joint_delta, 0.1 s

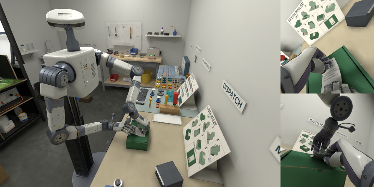R joints -10 11 -54 87 73 65 -50, 411 -29 101, 86 9 -51, 51 -30 81, 0, tips 17 44 123, 22 54 125, 4 53 124, -12 51 121, -27 51 109. L joints 70 10 -117 92 27 -71 112, 490 -26 87, 0 0 -100, -100 -4 0, 0, tips 14 -42 124, 21 -50 125, 4 -49 125, -12 -51 122, -28 -90 109. Torso joints 883. Base. Camera 592 -765 812, -15 87 -47, 98 17 1

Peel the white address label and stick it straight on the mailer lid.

R500500501499503498499501t500506498i498490496m500497499r500501500l500500500 L498500499497500501499500t502487495i499507497m500502499r500499500l500500500 B500500500
